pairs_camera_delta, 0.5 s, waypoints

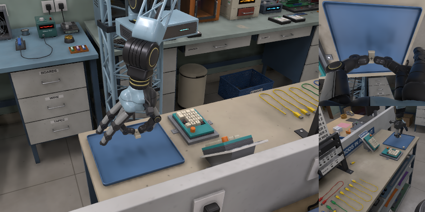R -76 87 998, -9 85 51, -93 12 -36, 10, tips 0 -19 158, 30 115 164, 0 15 160, -30 115 164. Camera 686, 1 -84 -55

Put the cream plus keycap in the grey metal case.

position x=+48 y=-22 z=+25 rotation rx=+0.8 ry=-42.6 rz=-27.4 grip=-3 thumb thumb_x=+0 thumb_y=+1 thumb_z=+0 index index_x=+0 index_y=+0 index_z=+0 middle middle_x=+0 middle_y=-2 middle_z=-1 ring ring_x=+0 ring_y=+0 ring_z=+0
